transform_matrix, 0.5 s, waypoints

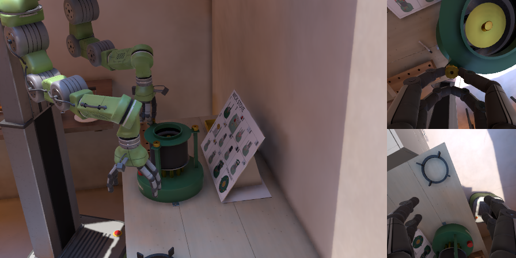R 550 -481 249, 0 0 -100, -100 -5 0, 119, tips 19 -67 146, 18 68 147, -18 67 147, -18 -68 147. L 432 -48 242, 0 0 -100, 6 -100 0, 17, tips 19 17 145, 18 -17 146, -18 -5 141, -18 5 141. Base. Camera 1011 -1473 1034, -23 84 -48, 97 25 -2
right matrix: 0.049 -0.999 0.002 0.550 -0.999 -0.049 0.000 -0.481 0.000 -0.002 -1.000 0.249; gripper: 0.119; thumb: 0.019 -0.067 0.146; index: 0.018 0.068 0.147; middle: -0.018 0.067 0.147; ring: -0.018 -0.068 0.147
left matrix: 0.998 0.059 -0.001 0.432 0.059 -0.998 -0.001 -0.048 -0.001 0.001 -1.000 0.242; gripper: 0.017; thumb: 0.019 0.017 0.145; index: 0.018 -0.017 0.146; middle: -0.018 -0.005 0.141; ring: -0.018 0.005 0.141
base: 0.000 0.000 0.000

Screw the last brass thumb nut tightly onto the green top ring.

right matrix: 0.049 -0.999 0.003 0.550 -0.999 -0.049 0.000 -0.481 0.000 -0.003 -1.000 0.249; ring: -0.018 -0.067 0.147
left matrix: 0.972 -0.235 -0.003 0.433 -0.235 -0.972 -0.003 -0.042 -0.002 0.003 -1.000 0.243; gripper: 0.021; thumb: 0.019 0.019 0.146; index: 0.018 -0.019 0.146; middle: -0.018 -0.007 0.142; ring: -0.018 0.007 0.142
